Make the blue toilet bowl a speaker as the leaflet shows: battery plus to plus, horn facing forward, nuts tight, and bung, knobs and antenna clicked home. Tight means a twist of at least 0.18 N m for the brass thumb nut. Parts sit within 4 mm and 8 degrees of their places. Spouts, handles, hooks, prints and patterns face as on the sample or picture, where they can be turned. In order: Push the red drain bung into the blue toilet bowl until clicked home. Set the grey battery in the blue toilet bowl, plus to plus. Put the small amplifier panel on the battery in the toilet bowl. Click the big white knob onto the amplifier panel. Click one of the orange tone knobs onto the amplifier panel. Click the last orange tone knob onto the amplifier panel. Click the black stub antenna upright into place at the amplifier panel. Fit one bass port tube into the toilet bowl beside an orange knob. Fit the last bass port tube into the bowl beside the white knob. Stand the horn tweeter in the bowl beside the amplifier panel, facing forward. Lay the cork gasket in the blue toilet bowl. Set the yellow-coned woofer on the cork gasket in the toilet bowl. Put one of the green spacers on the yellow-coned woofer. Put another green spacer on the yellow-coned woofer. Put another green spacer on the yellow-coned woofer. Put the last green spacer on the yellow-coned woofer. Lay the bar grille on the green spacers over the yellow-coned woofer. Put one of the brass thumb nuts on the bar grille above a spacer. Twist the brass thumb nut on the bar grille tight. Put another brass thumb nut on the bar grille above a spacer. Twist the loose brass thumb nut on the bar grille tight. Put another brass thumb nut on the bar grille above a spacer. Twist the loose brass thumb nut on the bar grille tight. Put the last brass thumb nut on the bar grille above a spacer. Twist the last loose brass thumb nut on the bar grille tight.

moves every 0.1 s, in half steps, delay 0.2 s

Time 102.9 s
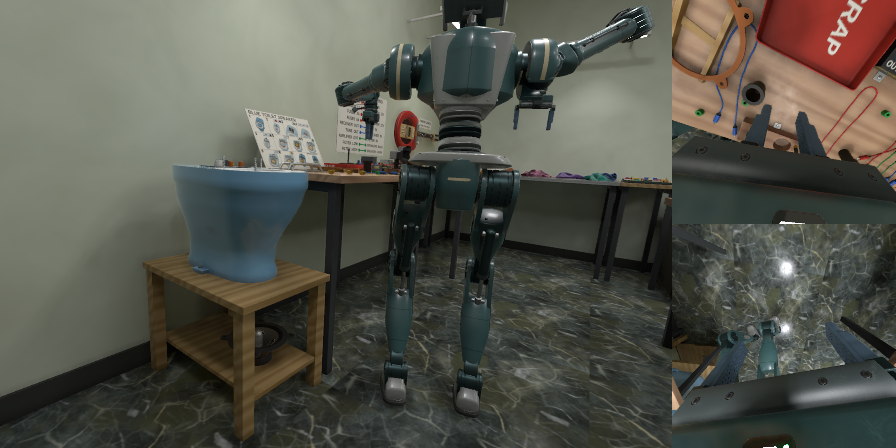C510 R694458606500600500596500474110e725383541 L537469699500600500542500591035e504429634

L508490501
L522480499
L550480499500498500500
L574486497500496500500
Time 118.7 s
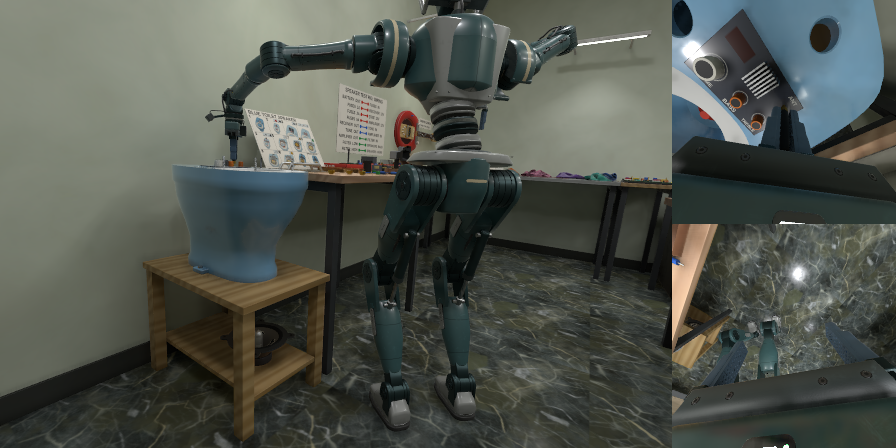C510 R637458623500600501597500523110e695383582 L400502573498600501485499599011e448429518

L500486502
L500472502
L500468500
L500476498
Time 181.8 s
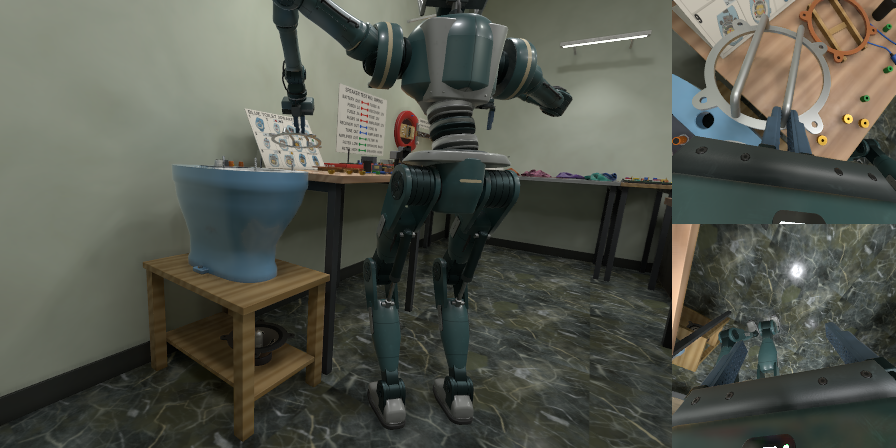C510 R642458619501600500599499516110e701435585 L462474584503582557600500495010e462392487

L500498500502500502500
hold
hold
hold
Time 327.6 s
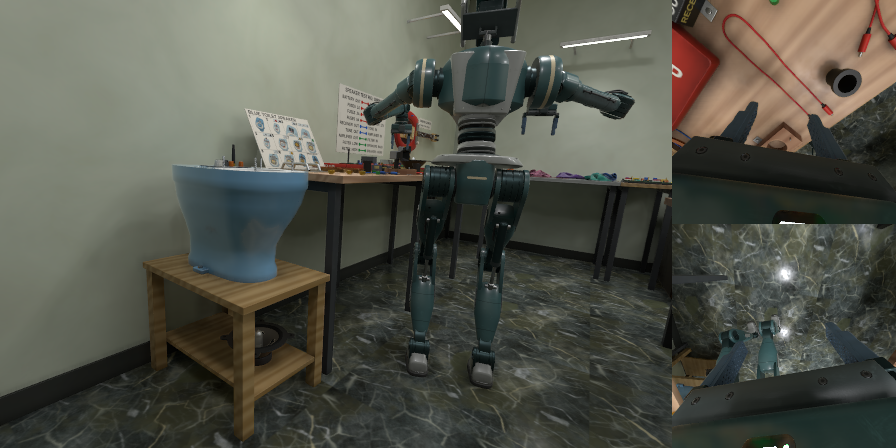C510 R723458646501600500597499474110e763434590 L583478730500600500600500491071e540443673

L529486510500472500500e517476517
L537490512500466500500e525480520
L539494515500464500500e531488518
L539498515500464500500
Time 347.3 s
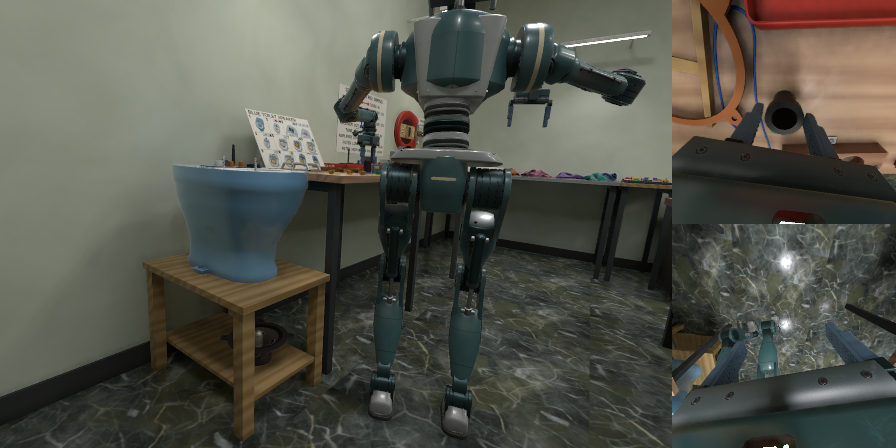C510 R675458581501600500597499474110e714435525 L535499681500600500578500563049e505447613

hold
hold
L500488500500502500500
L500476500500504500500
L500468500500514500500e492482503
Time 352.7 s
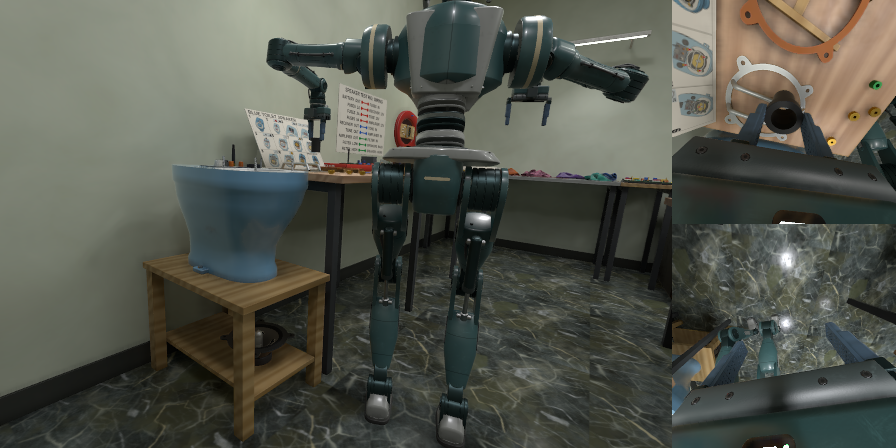C510 R668458571501600500597499474110e707434514 L470478620500600501583500444048e445408548

L421500419498494500500
L421498419500494500500
L423498421500494500500
L421500421500494500500
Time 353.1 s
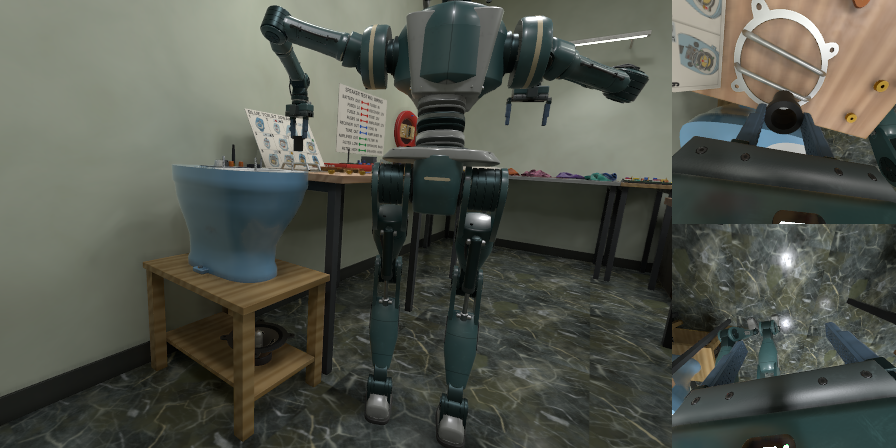C510 R668458571501600500597499474110e707434515 L453478602500600501586501448048e447395531

L421500421500494500500
L421500421498494502500
L421498419498496502500
L423500421500496500500
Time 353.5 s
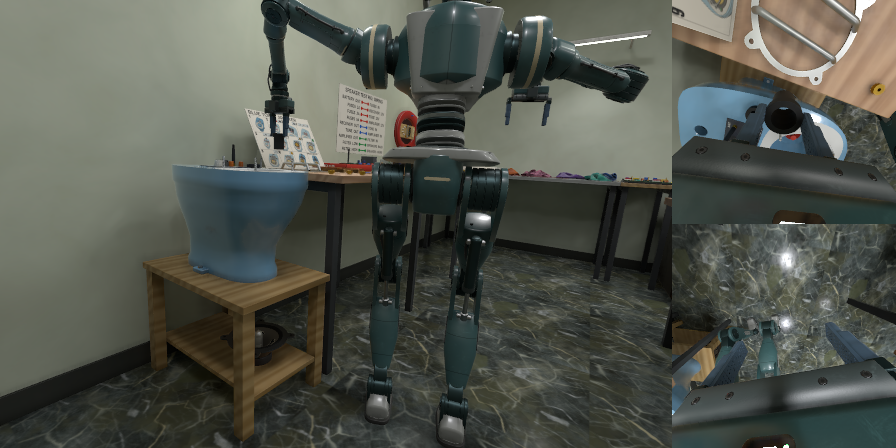C510 R668458571501600500597499474110e707434515 L436478585500600501588501452048e451390518

L423500421500494500500
L423500421500494500500
L421498421500494502500
L421500421498494502500
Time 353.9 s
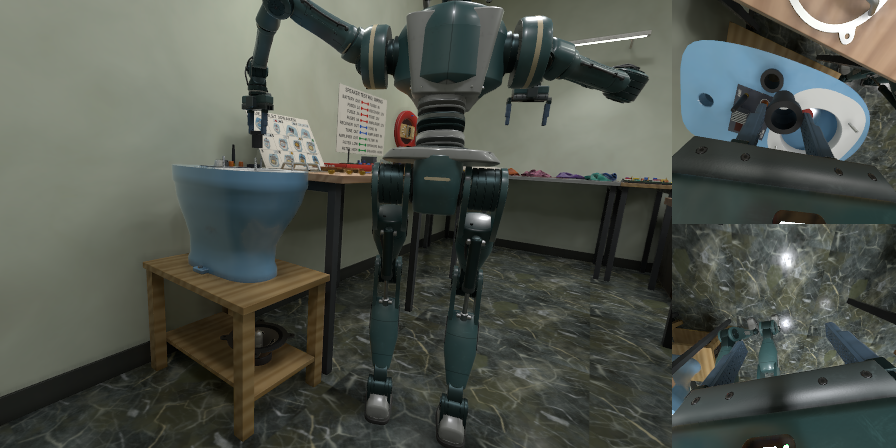C510 R668458571501600500597499474110e707434515 L419478568500600501590501456048e454390509

L423500421498494500500
L423504421500494500500
L423508421500494502500
L425514425500494502500
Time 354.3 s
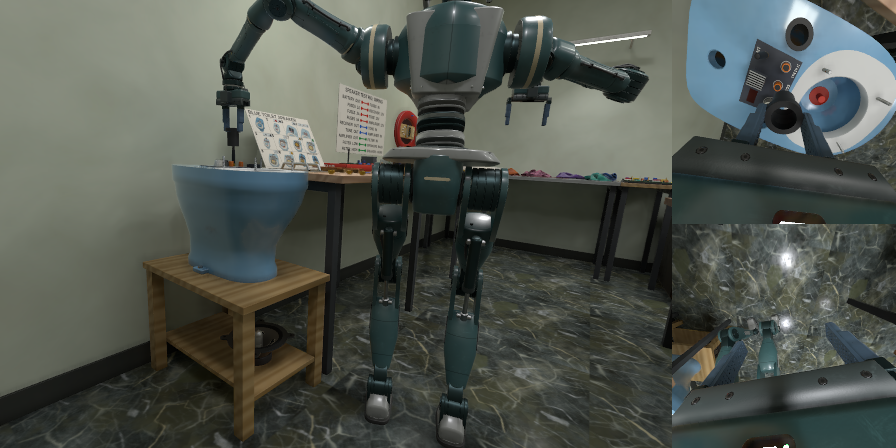C510 R668458571501600500597499474110e707434515 L402478550500600501592500460048e454395504

L440524440
L459534459498496500500
L477538480
L492538493
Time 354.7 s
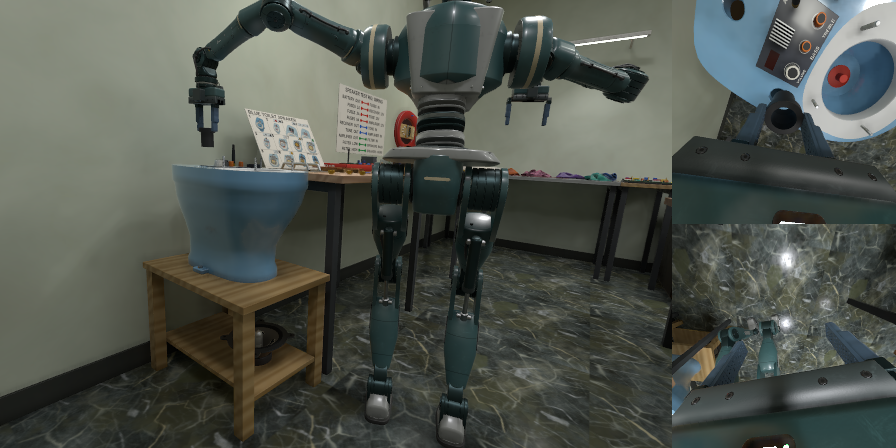C510 R668458571501600500597499474110e707434515 L388483535500600501593501463048e451404504

L500536500500500502500
L500530500
L500518502
hold
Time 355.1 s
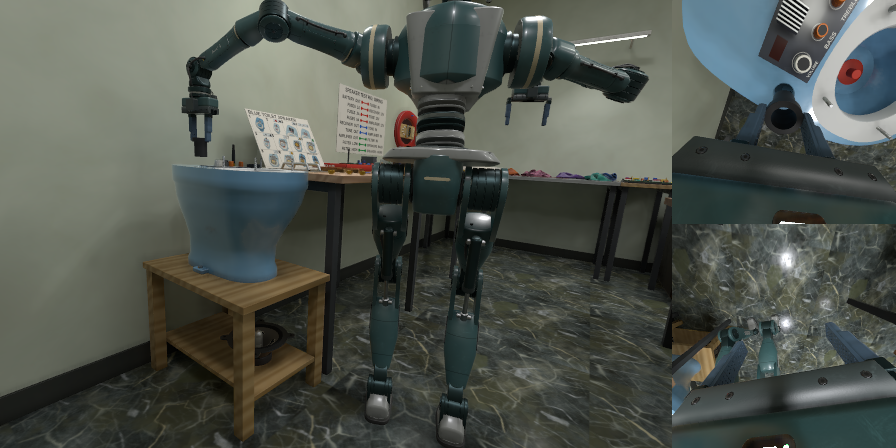C510 R668458571501600500597499474110e707434515 L386491534499600500593501464048e450408505

hold
hold
L500500500
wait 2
L500514502
L500528504
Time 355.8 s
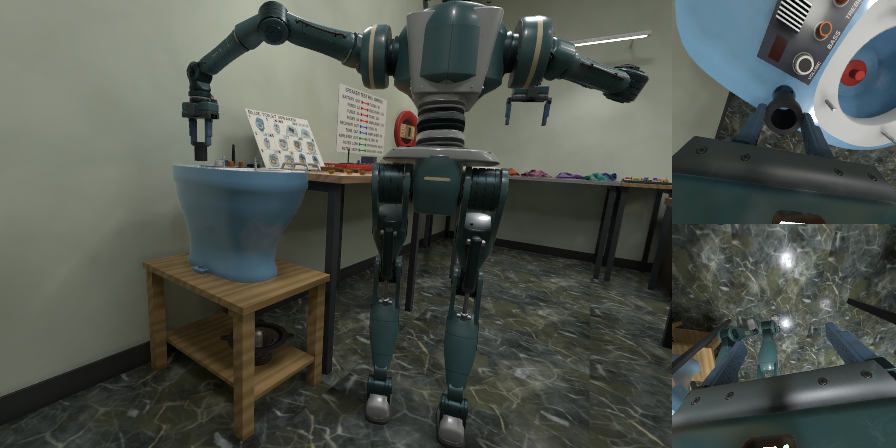C510 R668458571501600500597499474110e707434515 L386492534499600500593501464048e450409506

L500532504
L500528502
L500530500
L500538500
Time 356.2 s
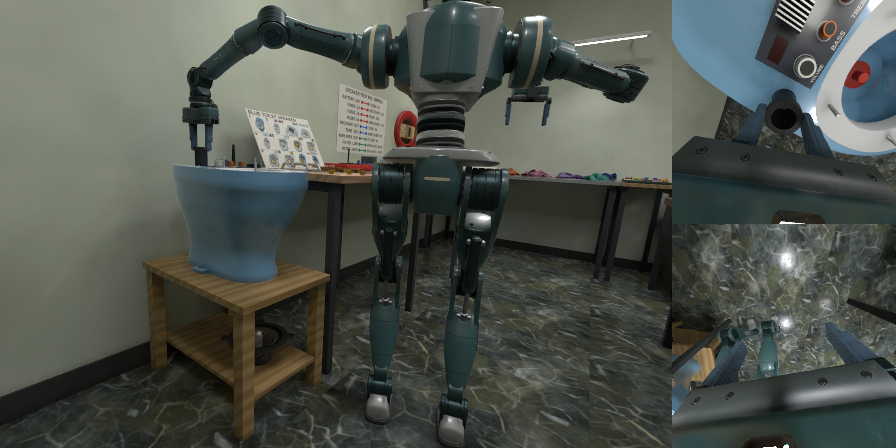C510 R668458571501600500597499474110e707434515 L386498534499600500593501464048e449412507

L500548502
L500552502
L500546502
L500540502
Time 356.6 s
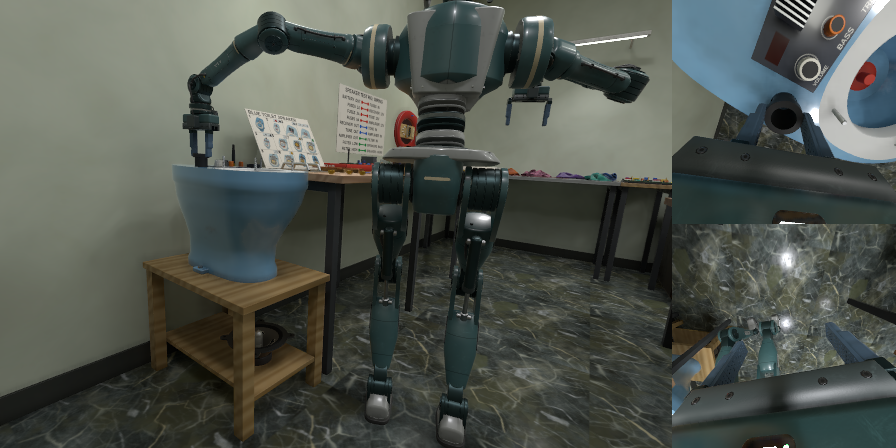C510 R668459571500600500597500474110e707434515 L386504534499600500593501464048e448417508

L500536502
L500534502
L500526502
hold
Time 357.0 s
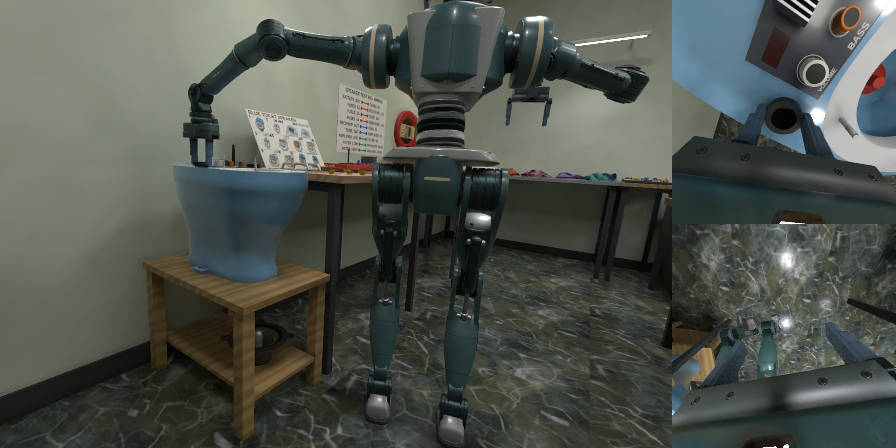C510 R668459571500600500597500474110e707434515 L386509534499600500593501464048e447420509

hold
L500512502500500498513
L500502502
L500500502
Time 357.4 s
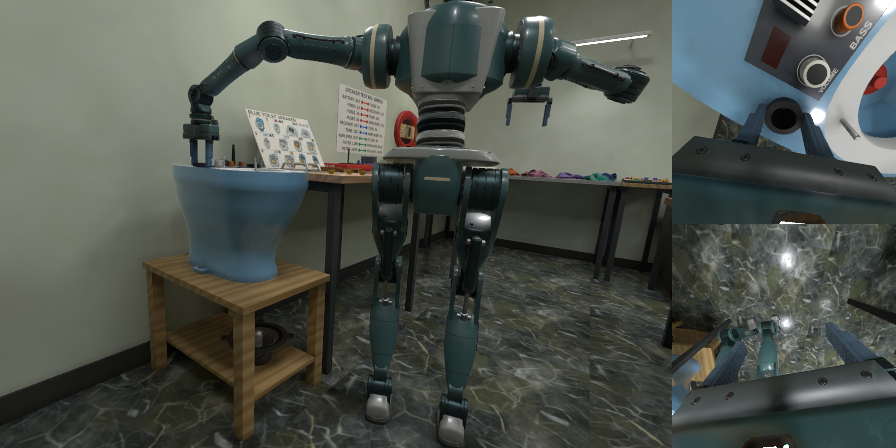C510 R668459571500600500597500474110e707435515 L386509534499600500593501464050e447420509

hold
hold
hold
hold
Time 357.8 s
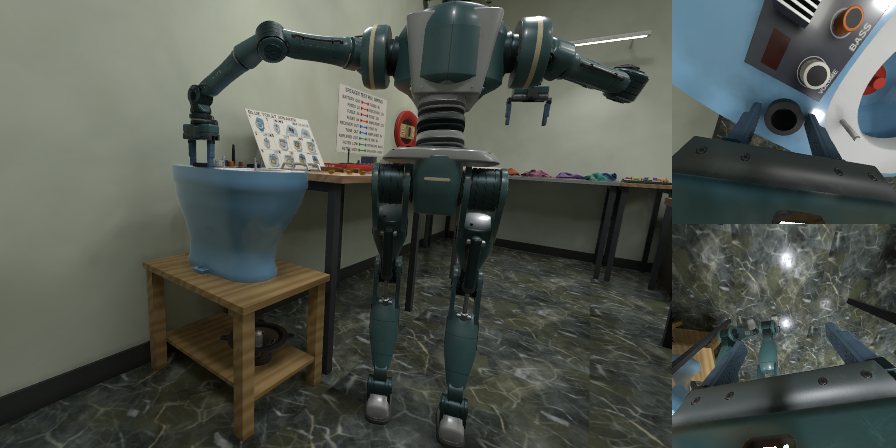C510 R668458571501600500597499474110e707434515 L386509535500600500593500464061e448420509

hold
L500480498
L500460498
L500432498502496500500e507454486
L502410502504490500503e509442485
L506398504504484498500
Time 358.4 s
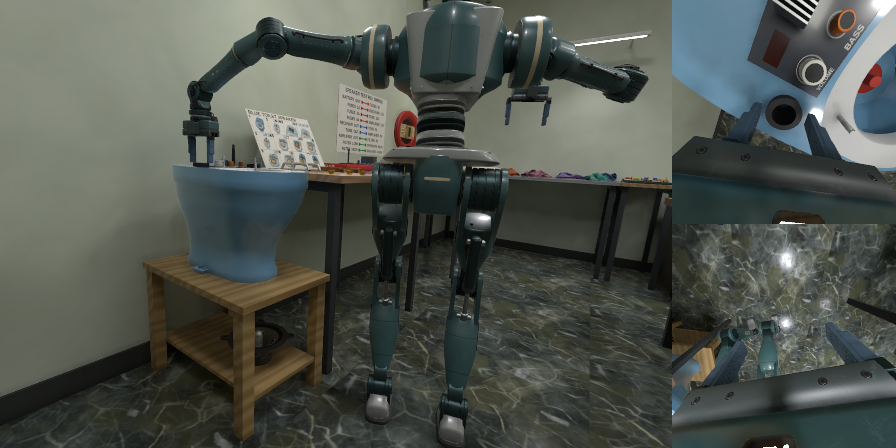C510 R668458571501600500597499474110e707434515 L386503534500600500593500464061e448414507

L513396509504482498500
L525398518504482498500
L538404529504480498500
L555418542506480498500e529436484
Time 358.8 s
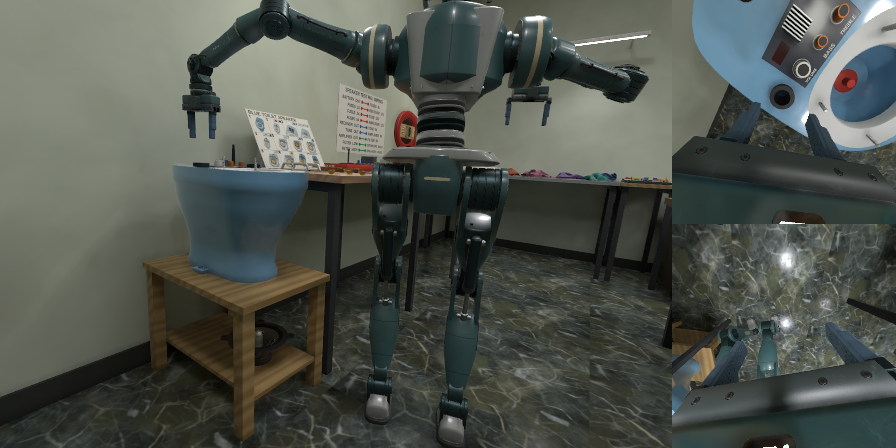C510 R668458571501600500597499474110e707434515 L388481536500600503597501475064e453400503

L569436553506482498500e533438486
L578456559506482498500
L582474562504482498500
L576488559504484498500e516476493
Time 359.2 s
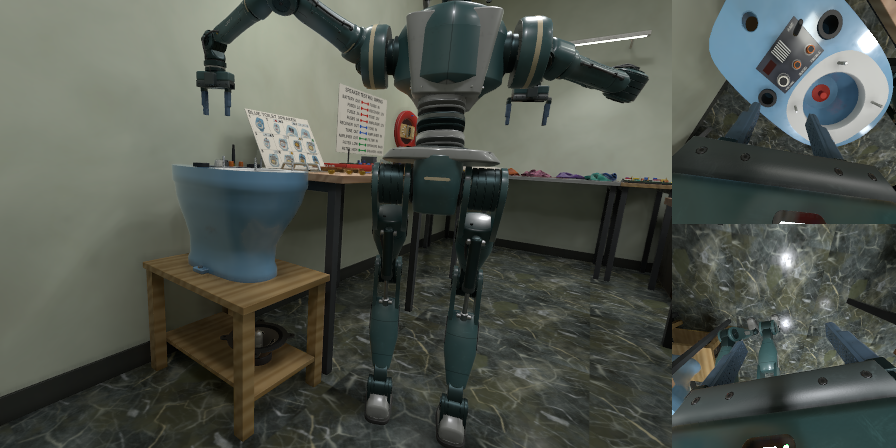C510 R668458571501600500597499474110e707435515 L401464546499600507599501489064e460387499

L567496552504488498500e500532470
L563500550504488498500e491564461
L571500555504486498500e491544479
L582500564504486500500e496506502
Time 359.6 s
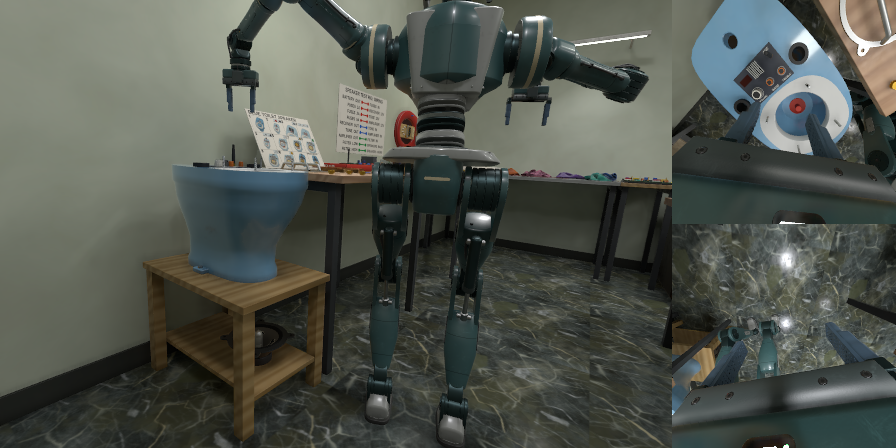C510 R668458571501600500597499474110e707434515 L417462558499600510600501500064e461391494

L588500568504484500500
L590502568504484500500
L588502568504484498500
L588500568504484498500
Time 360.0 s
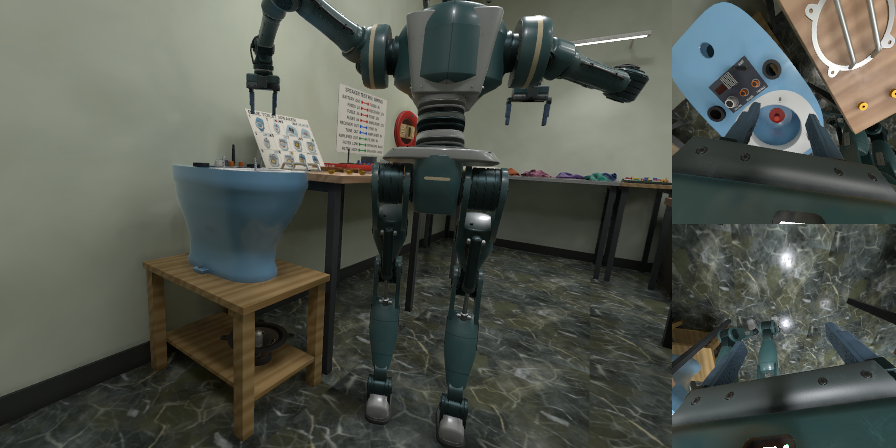C510 R668458571501600500597499474110e707434515 L434462571497599512599501512064e460389497

L588500568506484500500
L588500566506484500500
L588500566504484500500
L588500568504486500500
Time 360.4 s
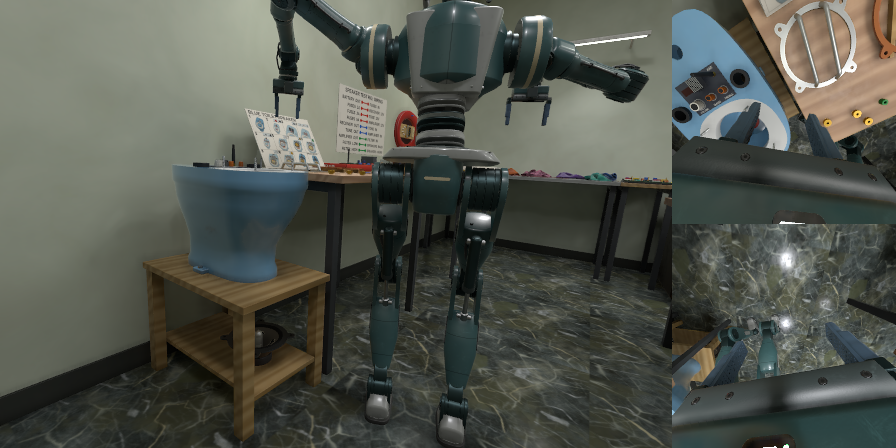C510 R668458571501600500597499474110e707434515 L453462586495599515597501523064e456386508

L588502568504484500500
L588502568504484500500
L588500568504484500500
L586500566504484500500
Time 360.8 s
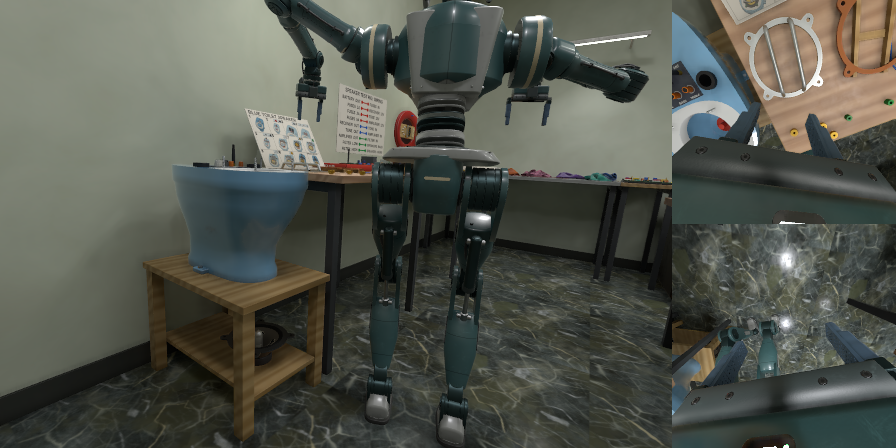C510 R668458571501600500597499474110e707434515 L473462600493598517594501534064e451387527

L578500561504486500500e479582607
L572500557504488500500
L565500552504488500500
L557502544504488500500
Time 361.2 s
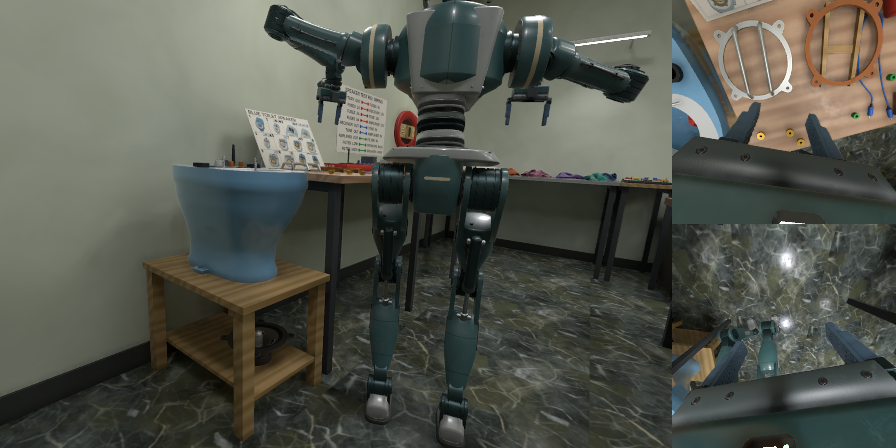C510 R668458571501600500597499474110e707434515 L490462614490598518590501543064e447405551

L553502542504490500500e546646595
L561500544504490500500e562596594
L577498555504488502500e574558601
L586498564504488502500e582530602
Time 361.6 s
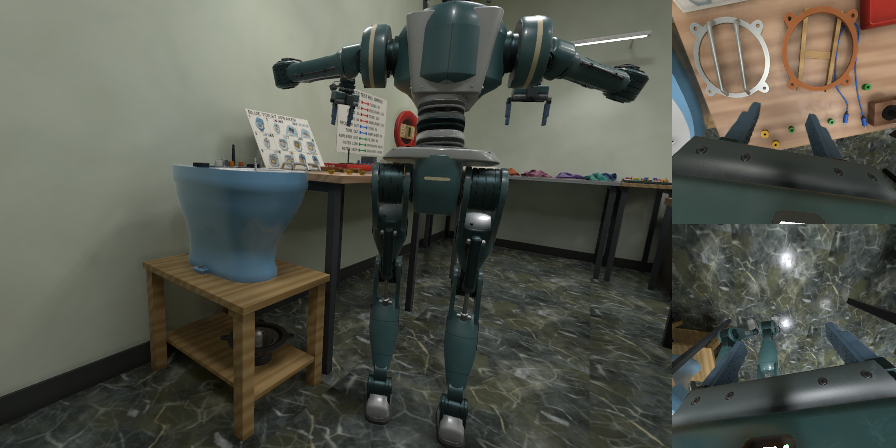C510 R667458571501600500597499474110e707434515 L503462624488597520586500551064e455435572

L590498568504486502500e584506594
L590500566504486502500e585492584
L590500566504486502500e583482574
L588500566504486502500e582470566
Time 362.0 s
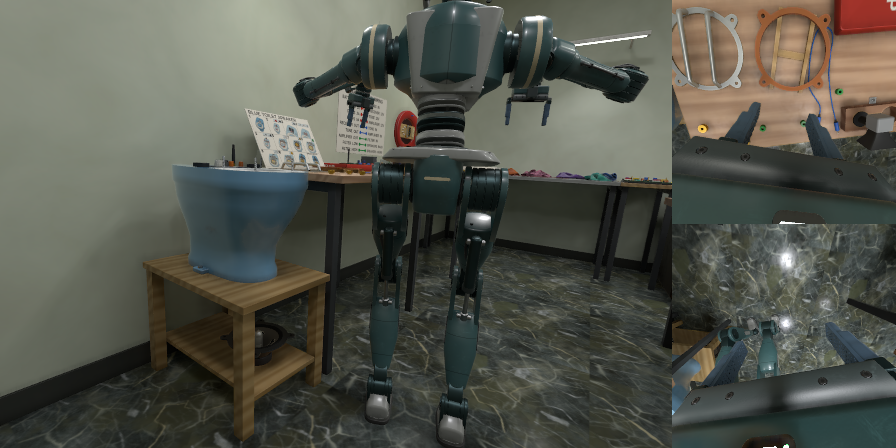C510 R668458571501600500597499474110e707434515 L521462637485597520580500560064e473438593

L588500566504486502500e580454557
L588502566504484502500e587448552
L588504566504484500500e591446544
L586508566504484500500e596454534
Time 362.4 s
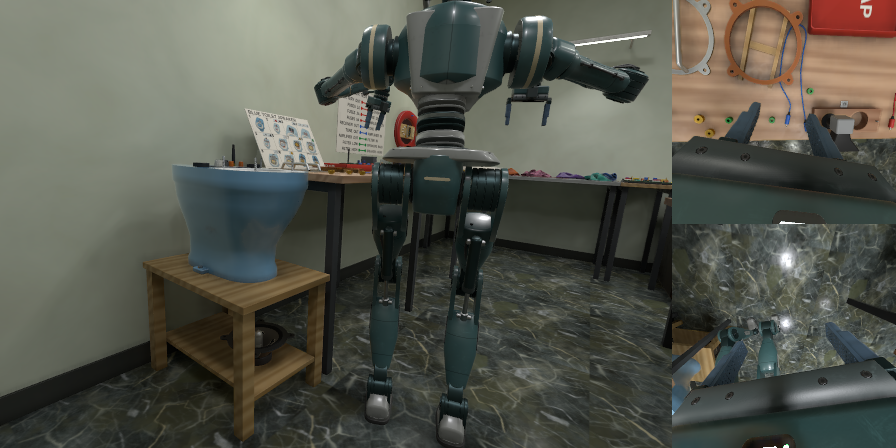C510 R668458571501600500597499474110e707434515 L540461652480596520573501569064e492429606

L586510568504484500500e610472527
L578520559504484502500e611490517
L561532546502488500500
L540542529502492500500
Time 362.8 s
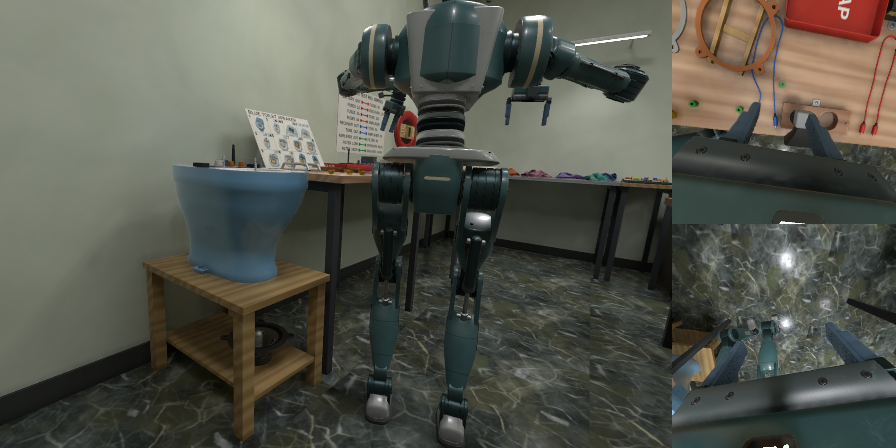C510 R668458571501600500597499474110e707434514 L560463667474595520562501578064e516422612

L517544513
L504544504
L498540502
L500532500500500498500
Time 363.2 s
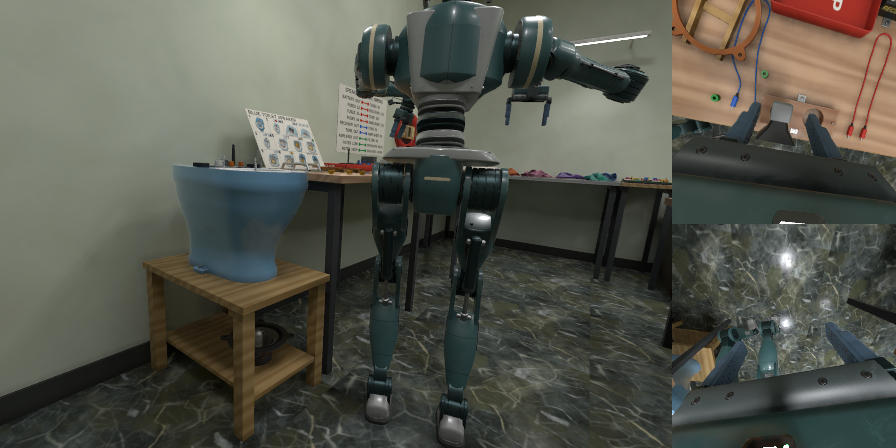C510 R668458571501600500597499474110e707434515 L566470671473594519559501581064e524425612

L500516500
L500504500
hold
hold
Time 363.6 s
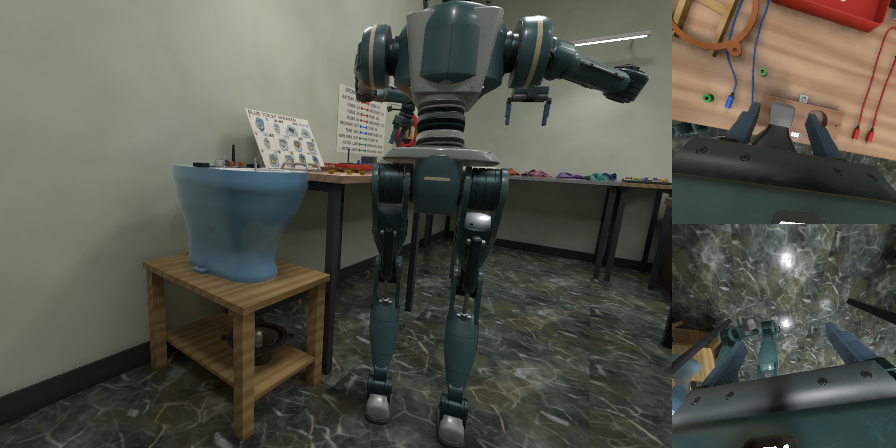C510 R668458571501600500597499474110e707434515 L565476671473594520559500581064e524427611

hold
L500516500
L500532502500500500487
L500546502
L500552502
